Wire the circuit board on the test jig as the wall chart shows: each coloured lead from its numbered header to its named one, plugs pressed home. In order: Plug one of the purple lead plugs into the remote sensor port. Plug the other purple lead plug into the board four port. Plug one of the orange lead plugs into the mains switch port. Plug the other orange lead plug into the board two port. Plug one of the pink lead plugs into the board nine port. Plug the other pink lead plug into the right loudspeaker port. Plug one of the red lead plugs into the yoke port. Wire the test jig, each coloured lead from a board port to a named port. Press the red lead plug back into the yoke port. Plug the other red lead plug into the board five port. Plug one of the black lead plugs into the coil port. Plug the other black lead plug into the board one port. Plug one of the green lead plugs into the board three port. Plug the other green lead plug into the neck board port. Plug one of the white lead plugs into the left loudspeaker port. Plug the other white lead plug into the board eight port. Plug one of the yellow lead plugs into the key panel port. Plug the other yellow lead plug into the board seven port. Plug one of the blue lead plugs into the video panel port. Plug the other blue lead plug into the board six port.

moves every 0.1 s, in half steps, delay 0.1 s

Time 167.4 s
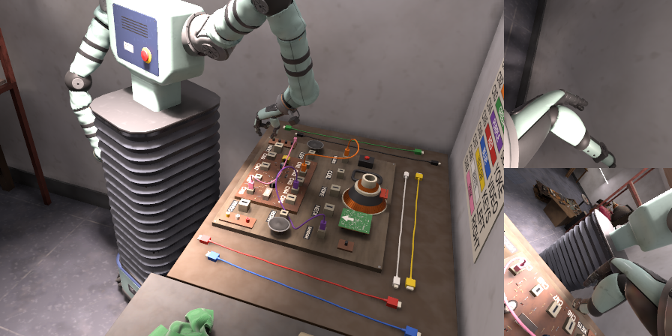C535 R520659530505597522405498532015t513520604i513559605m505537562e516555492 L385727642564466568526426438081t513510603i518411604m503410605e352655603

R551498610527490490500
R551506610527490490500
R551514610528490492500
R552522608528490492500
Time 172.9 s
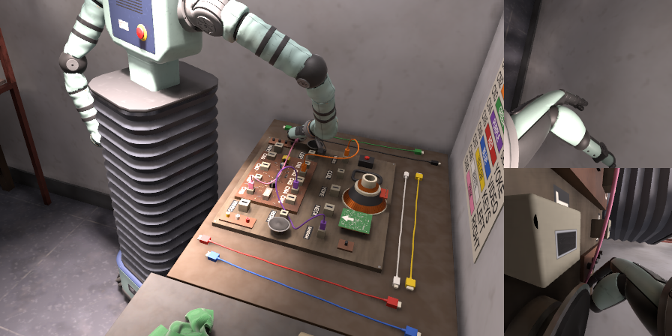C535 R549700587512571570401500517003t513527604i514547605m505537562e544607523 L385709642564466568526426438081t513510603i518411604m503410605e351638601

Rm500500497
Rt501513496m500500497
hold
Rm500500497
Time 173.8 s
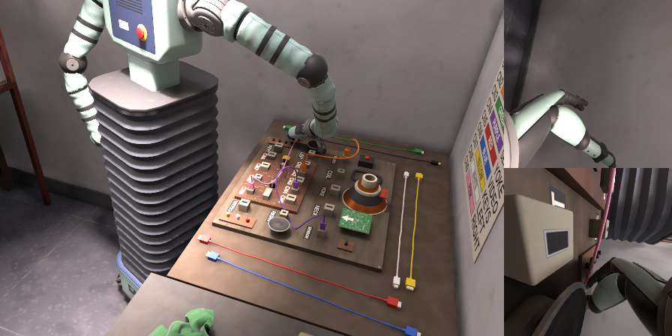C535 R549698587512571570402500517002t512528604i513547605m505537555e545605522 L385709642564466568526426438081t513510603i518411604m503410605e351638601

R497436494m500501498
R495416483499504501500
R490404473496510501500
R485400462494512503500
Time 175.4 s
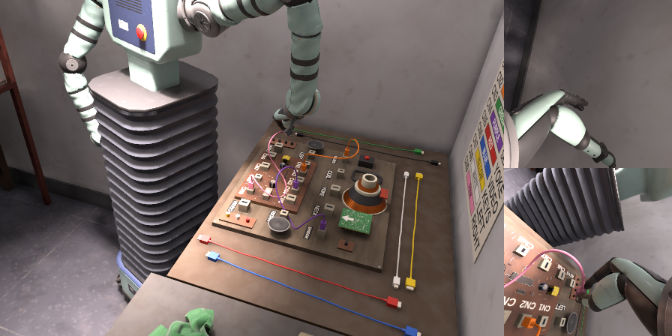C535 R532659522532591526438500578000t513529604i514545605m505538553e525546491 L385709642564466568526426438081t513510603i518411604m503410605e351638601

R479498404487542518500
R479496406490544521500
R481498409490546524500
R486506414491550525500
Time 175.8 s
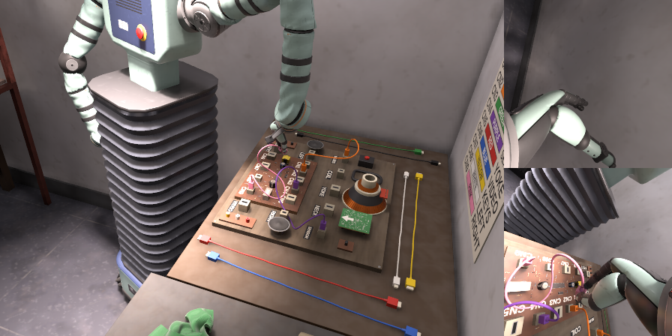C535 R527659500522597509468499595000t514529604i514545605m505538553e524546491 L385709642564466568526426438081t513510603i518411604m503410605e351638601

R490516418493554527500
R493536426495554527500
R494556439498552527500t500512496
R499570453501550527500
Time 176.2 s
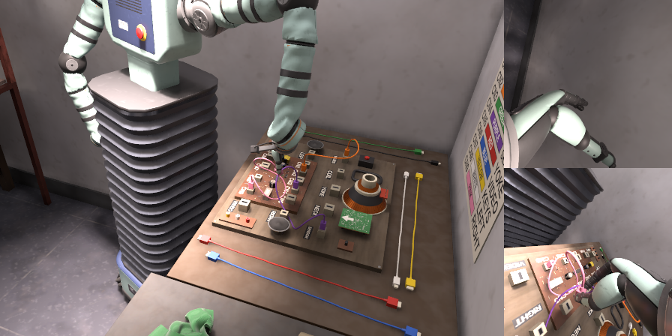C535 R524667483503600501509499600000t514529604i514546605m505538553e529558489 L385709642564466568526426438081t513510603i518411604m503410605e350638601

R502576467503544523500
R502568484501530516500
R500552497500518508500
R500530503
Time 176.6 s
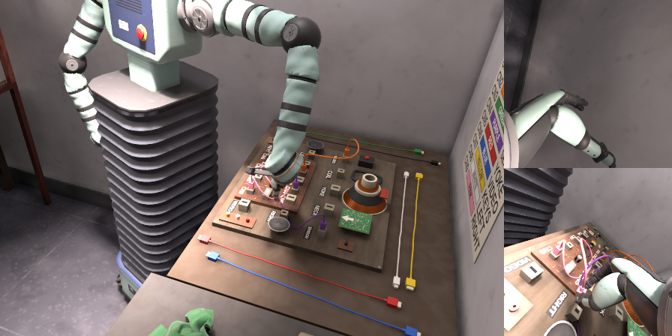C535 R524682477490599504533499594000t513529604i514546605m505538553e531577488 L385709642564466568526426438081t513510603i518411604m503410605e350638601

R499514504
hold
hold
hold
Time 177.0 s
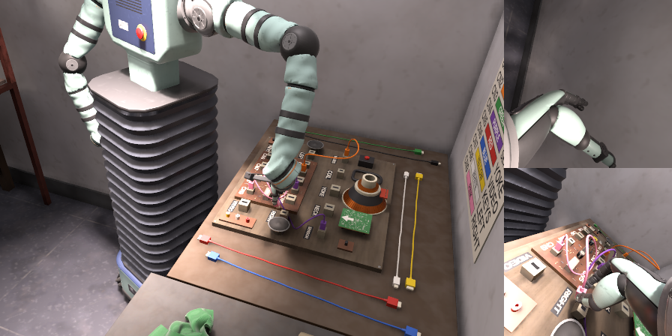C535 R524684477490599504534500594000t513529604i514546605m505538553e531579488 L385709642564466568526426438081t513510603i518411604m503410605e350638601

hold
hold
hold
hold
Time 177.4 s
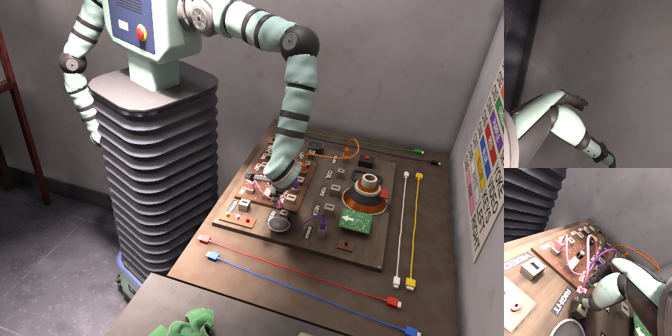C535 R524684478490599504534500594001t513529604i514547605m505538553e531579488 L385709642564466568526426438081t513510603i518411604m503410605e350638601

hold
hold
hold
hold
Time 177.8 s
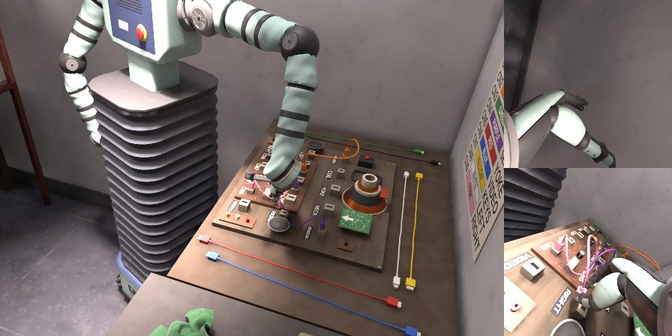C535 R524684478490599504534500594001t513529604i513547605m505538553e531579488 L385709642564466568526426438081t513510603i518411604m503410605e350638601

hold
hold
hold
hold
hold
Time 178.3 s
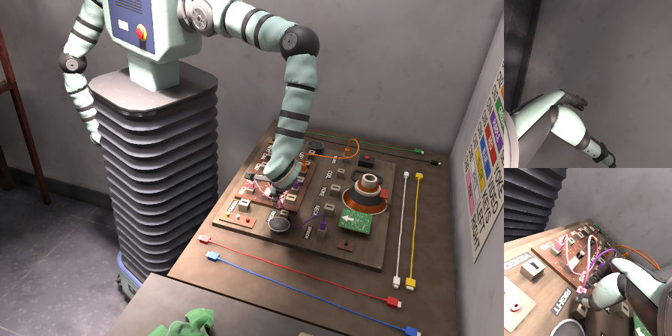C535 R524684478490599504534500594002t513529604i513548606m505538553e531579488 L385709642564466568526426438081t513510603i518411604m503410605e350638601

hold
hold
Rt500512495i503486494
hold
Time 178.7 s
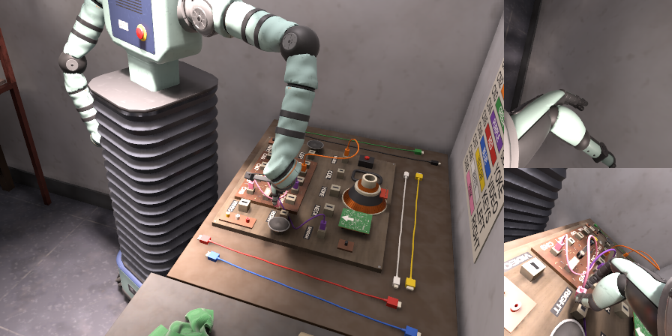C535 R524684478490599504534500594002t513529604i513548606m505538553e531579488 L385709642564466568526426438081t513510603i518411604m503410605e350638601

hold
hold
hold
Rt503513496i500487495
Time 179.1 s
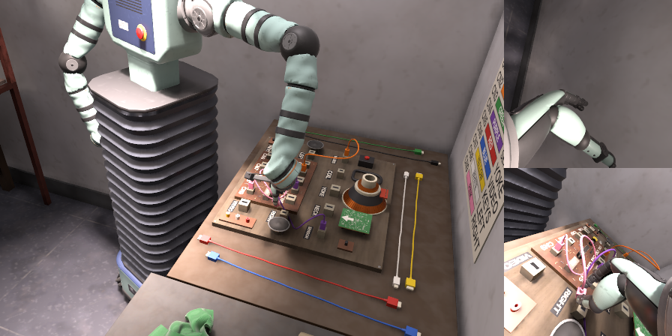C535 R524684478490599504534500594002t511528604i516547605m505538553e531579488 L385709642564466568526426438081t513510603i518411604m503410605e350638601

hold
hold
hold
hold
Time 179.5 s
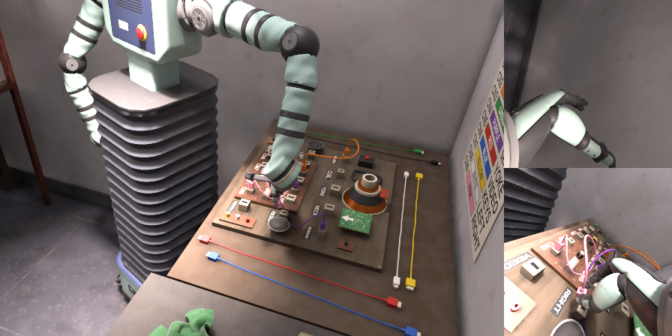C535 R524684478490599504534500594002t512528604i513548606m505538553e531579488 L385709642564466568526426438081t513510603i518411604m503410605e350638601

hold
hold
hold
hold
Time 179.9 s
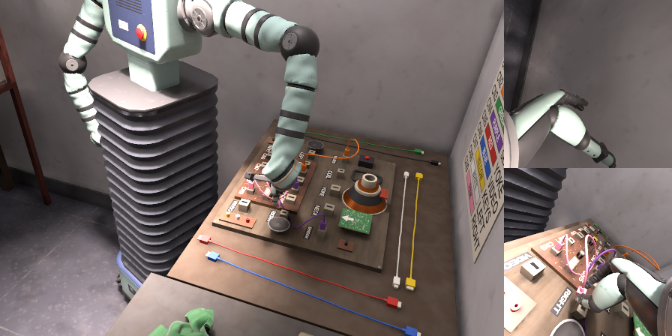C535 R524684478490599504534500594002t513529604i513548606m505538553e531579488 L385709642564466568526426438081t513510603i518411604m503410605e350638601

hold
hold
hold
hold
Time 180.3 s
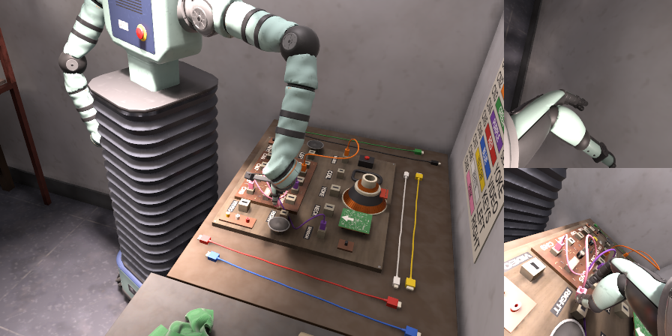C535 R524684478490599504534500594002t513529604i513548606m505538553e531579488 L385709642564466568526426438081t513510603i518411604m503410605e350638601

hold
hold
hold
hold
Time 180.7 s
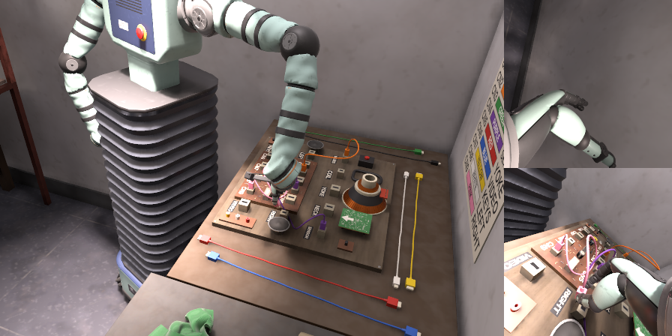C535 R524684478490599504534500594002t513529604i513548606m505538553e531579488 L385709642564466568526426438081t513510603i518411604m503410605e350638601

hold
hold
hold
hold
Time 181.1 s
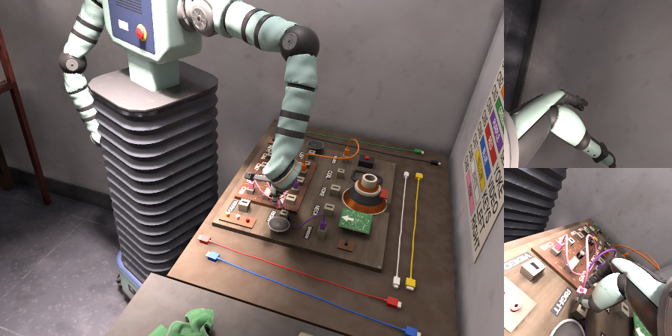C535 R524684478490599504534500594002t513529604i513548606m505538553e531579488 L385709642564466568526426438081t513510603i518411604m503410605e350638601

hold
hold
hold
hold
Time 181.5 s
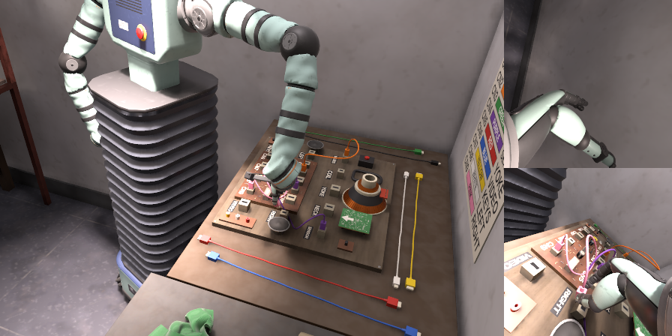C535 R524684478490599504534500594002t513529604i513548606m505538553e531579488 L385709642564466568526426438081t513510603i518411604m503410605e350638601

hold
hold
hold
hold
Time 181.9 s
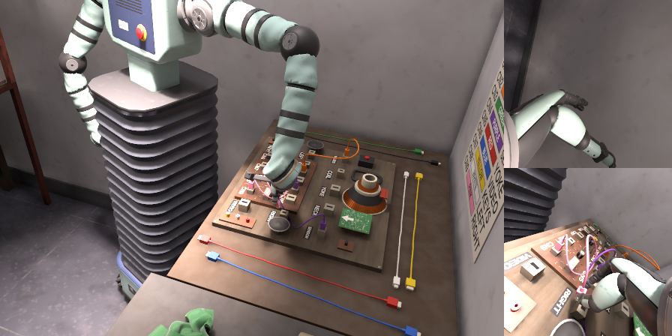C535 R524684478490599504534500594002t513529604i513548606m505538553e531579488 L385709642564466568526426438081t513510603i518411604m503410605e350638601

hold
hold
Rt500512496i503485494
hold
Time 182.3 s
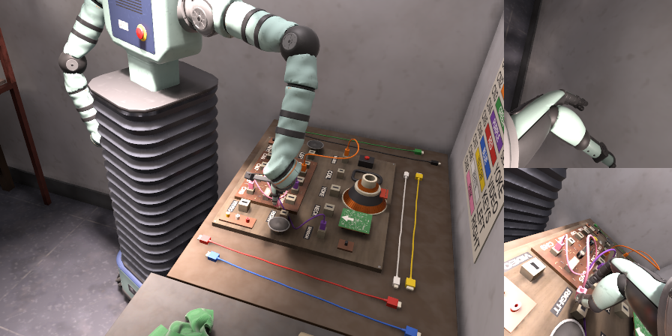C535 R524684478490599504534500594002t513529604i513548606m505538553e531579488 L385709642564466568526426438081t513510603i518411604m503410605e350638601

hold
hold
hold
hold
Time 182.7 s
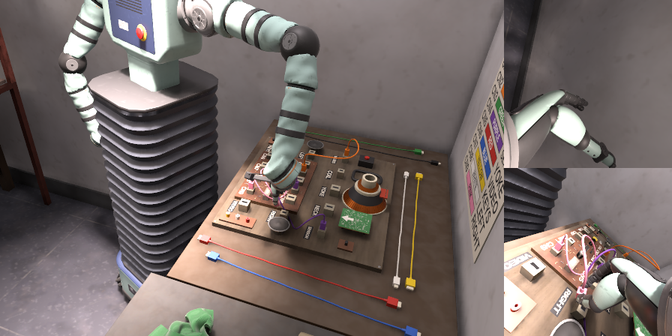C535 R524684478490599504534500594002t511529604i515548606m505538553e531579488 L385709642564466568526426438081t513510603i518411604m503410605e350638601

hold
hold
Rt504512496
hold
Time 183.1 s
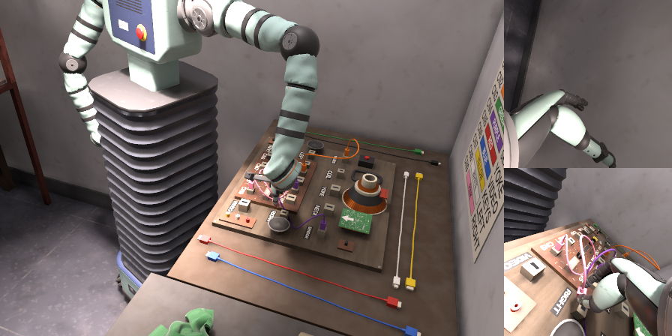C535 R524684478490599504534500594001t511529604i515548606m505538553e531579488 L385709642564466568526426438081t513510603i518411604m503410605e350638601

hold
hold
hold
hold
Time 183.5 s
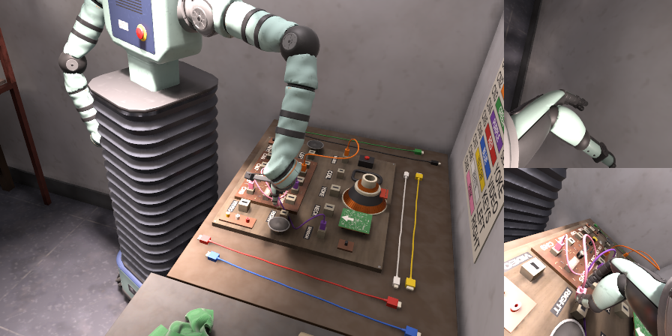C535 R524684478490599504534500594002t513529604i515548606m505538553e531579488 L385709642564466568526426438081t513510603i518411604m503410605e350638601

hold
hold
hold
hold
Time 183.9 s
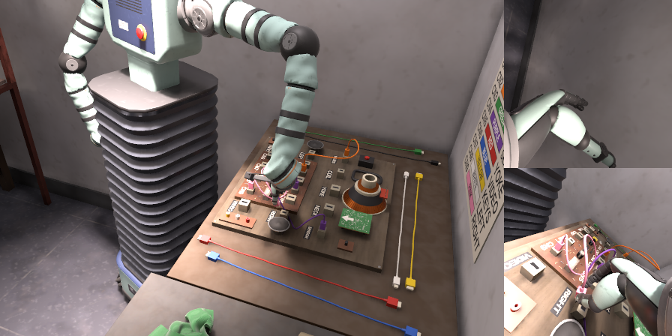C535 R524684478490599504534500594002t513529604i515548606m505538553e531579488 L385709642564466568526426438081t513510603i518411604m503410605e350638601

hold
hold
hold
hold
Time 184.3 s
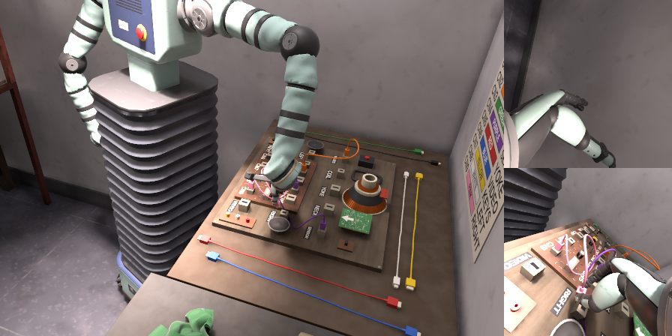C535 R524684478490599504534500594002t513529604i515548606m505538553e531579488 L385709642564466568526426438081t513510603i518411604m503410605e350638601

hold
hold
hold
hold
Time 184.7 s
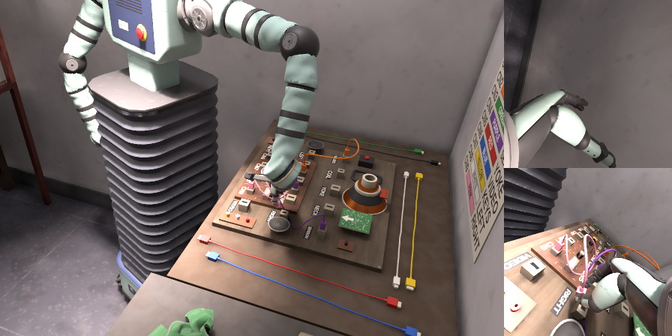C535 R524684478490599504534500594002t513529604i515548606m505538553e531579488 L385709642564466568526426438081t513510603i518411604m503410605e350638601

hold
hold
hold
hold
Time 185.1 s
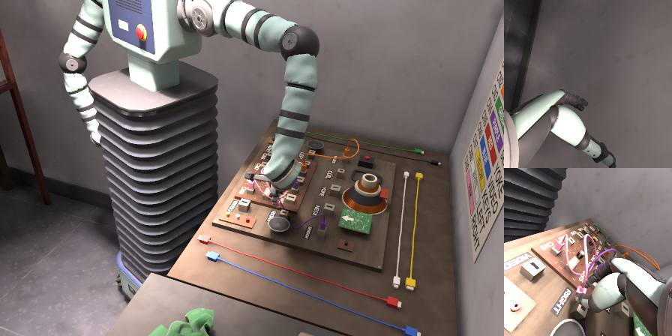C535 R524684478490599504534500594002t513529604i515548606m505538553e531579488 L385709642564466568526426438081t513510603i518411604m503410605e350638601

hold
hold
hold
hold
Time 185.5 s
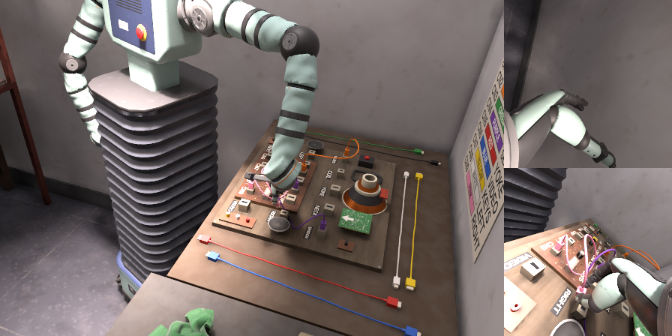C535 R524684478490599504534500594002t513529604i515548606m505538553e531579488 L385709642564466568526426438081t513510603i518411604m503410605e350638601

Rt503512496
hold
hold
hold
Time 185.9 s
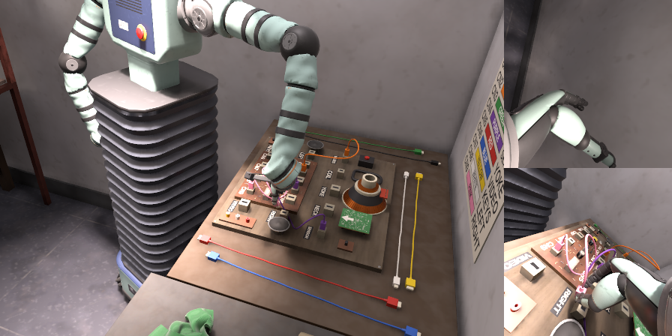C535 R524684478490599504534500594002t515528604i515548606m505538553e531579488 L385709642564466568526426438081t513510603i518411604m503410605e350638601

hold
hold
hold
hold
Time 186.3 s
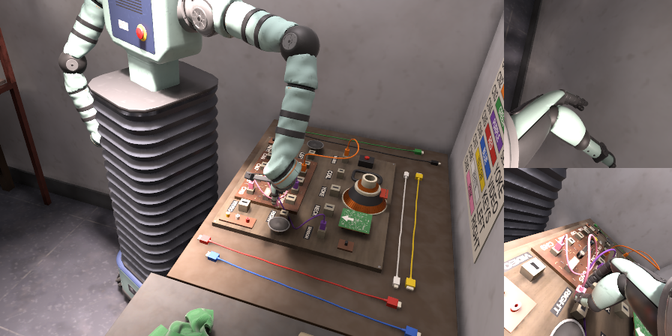C535 R524684478490599504534500594002t516528604i515548606m505538553e531579488 L385709642564466568526426438081t513510603i518411604m503410605e350638601

Rt499512496
hold
hold
hold
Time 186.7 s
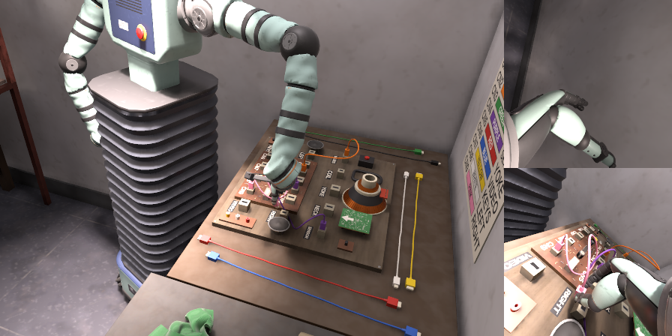C535 R524684478490599504534500594002t514528604i515548606m505538553e531579488 L385709642564466568526426438081t513510603i518411604m503410605e350638601

hold
hold
hold
hold
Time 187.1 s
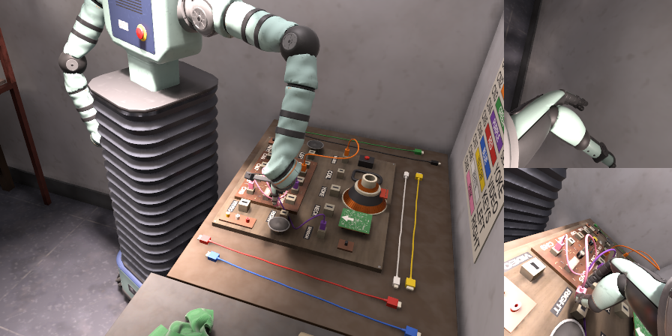C535 R524684478490599504534500594002t514529604i515548606m505538553e531579488 L385709642564466568526426438081t513510603i518411604m503410605e350638601

hold
hold
hold
hold
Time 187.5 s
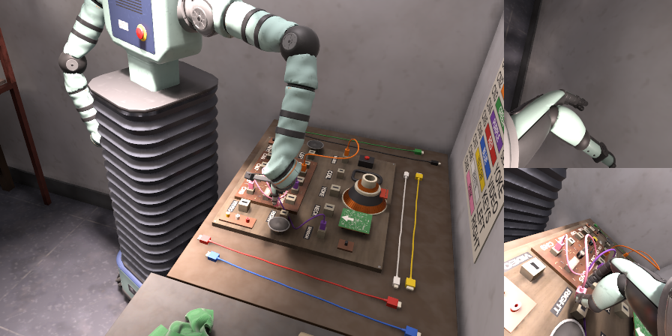C535 R524684478490599504534500594002t514529604i515548606m505538553e531579488 L385709642564466568526426438081t513510603i518411604m503410605e350638601

hold
hold
hold
hold
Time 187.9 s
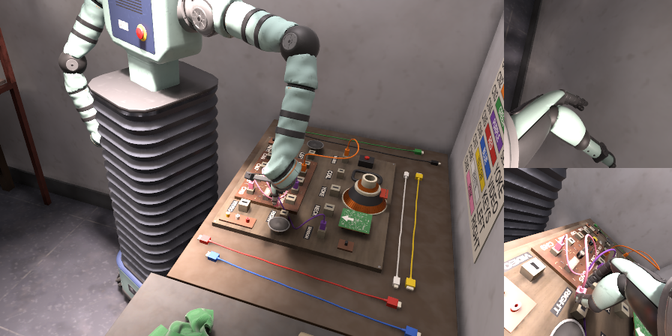C535 R524684478490599504534500594002t514529604i515548606m505538553e531579488 L385709642564466568526426438081t513510603i518411604m503410605e350638601

hold
hold
hold
hold
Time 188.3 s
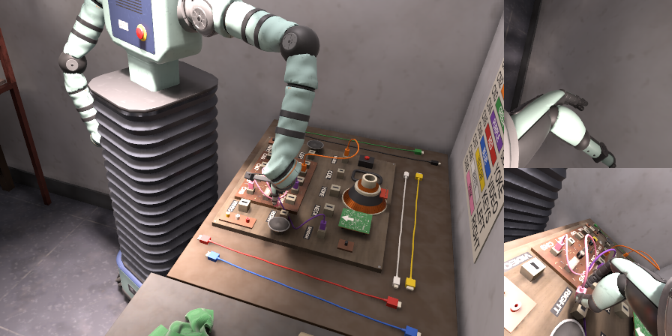C535 R524684478490599504534500594002t514529604i515548606m505538553e531579488 L385709642564466568526426438081t513510603i518411604m503410605e350638601

hold
hold
hold
hold
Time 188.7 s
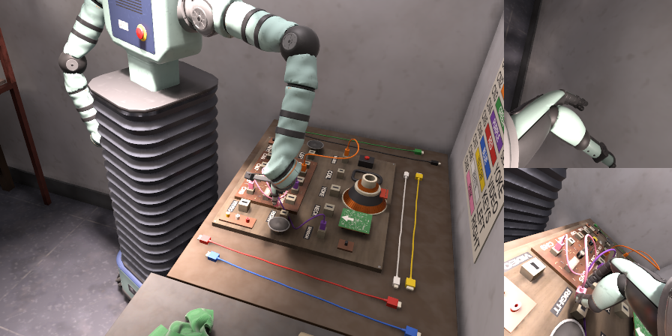C535 R524684478490599504534500594002t514529604i515548606m505538553e531579488 L385709642564466568526426438081t513510603i518411604m503410605e350638601

Rt503512496
R501500501500502500500
R503510503503506500500
R504518504504508499500
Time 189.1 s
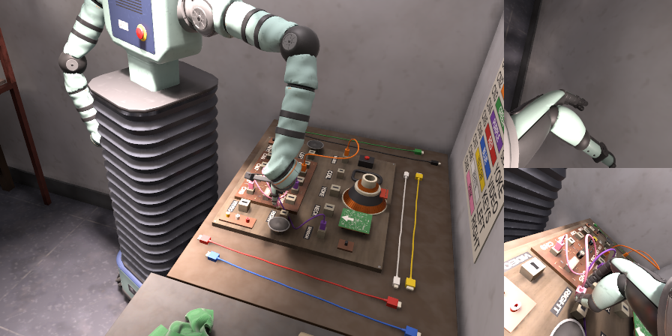C535 R524685477490599504535499594002t515528604i515548606m505538553e530580488 L385709642564466568526426438081t513510603i518411604m503410605e350638601

R504518501
R506514500500502500500t500512496
R508504500
R511496497
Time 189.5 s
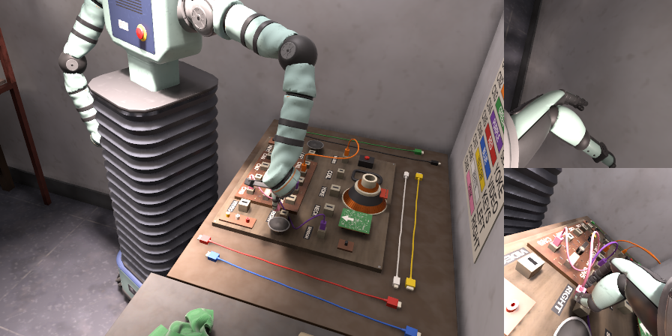C535 R525689477490599507538497592002t516528604i515548606m505538553e530585488 L385709642564466568526426438081t513510603i518411604m503410605e350638601

R511494497499500499500
R511494497
R511496497
R510498499
